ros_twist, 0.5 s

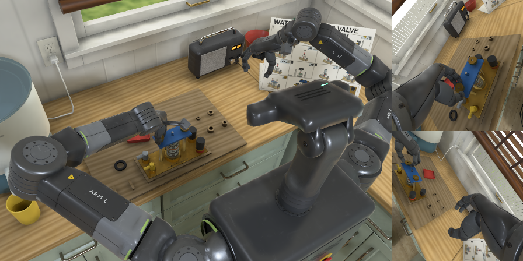R 458 -292 301, 0 -1 -100, 85 52 0, 52, tips 15 13 124, 24 80 125, 6 81 125, -10 40 66, -22 39 60. L 466 56 151, 0 0 -100, -82 57 0, 20, tips 14 -29 124, 24 -64 125, 6 -64 125, -10 -40 61, -21 -40 55. Base. Camera -178 337 994, 55 -36 -75, -50 -87 5

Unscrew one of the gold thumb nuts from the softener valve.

right_twist: {linear: {x: 0.000, y: 0.000, z: 0.000}, angular: {x: 0.00, y: 0.00, z: 0.00}}
right_gripper: {position: 0.052}
right_thumb: {thumb_x: 0.000, thumb_y: 0.000, thumb_z: 0.000}
right_index: {index_x: 0.000, index_y: 0.000, index_z: 0.000}
right_middle: {middle_x: 0.000, middle_y: 0.000, middle_z: 0.000}
right_ring: {ring_x: 0.000, ring_y: 0.000, ring_z: 0.000}
right_little: {little_x: 0.000, little_y: 0.000, little_z: 0.000}
left_twist: {linear: {x: 0.003, y: -0.002, z: 0.001}, angular: {x: -0.01, y: -0.01, z: 1.84}}
left_gripper: {position: 0.005}
left_thumb: {thumb_x: 0.002, thumb_y: -0.013, thumb_z: -0.006}
left_index: {index_x: 0.000, index_y: 0.007, index_z: -0.004}
left_middle: {middle_x: -0.001, middle_y: 0.007, middle_z: -0.003}
left_ring: {ring_x: 0.000, ring_y: -0.002, ring_z: -0.008}
left_little: {little_x: -0.001, little_y: -0.003, little_z: -0.005}
cmd_vel: {linear: {x: 0.000, y: 0.000}, angular: {z: 0.000}}
